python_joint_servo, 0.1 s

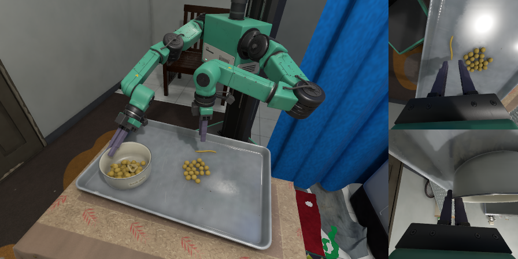R joints 81 -17 -122 21 -88 20 -149, 661 157 62, 71 35 -60, -40 91 5, 5. L joints 19 72 -23 139 77 -102 31, 353 259 97, -2 1 -100, 39 92 0, 26. Torso joints 480. Camera 682 699 558, -43 -65 -62, -86 51 6
right.servo_j([1.406, -0.294, -2.134, 0.361, -1.534, 0.355, -2.594])
right.gripper.move(0.005)
left.servo_j([0.327, 1.262, -0.400, 2.424, 1.342, -1.776, 0.545])
left.gripper.move(0.026)
torso.move(0.480)

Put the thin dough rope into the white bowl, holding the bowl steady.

right.servo_j([1.404, -0.293, -2.135, 0.360, -1.535, 0.350, -2.595])
right.gripper.move(0.000)
left.servo_j([0.285, 1.309, -0.381, 2.457, 1.387, -1.777, 0.580])
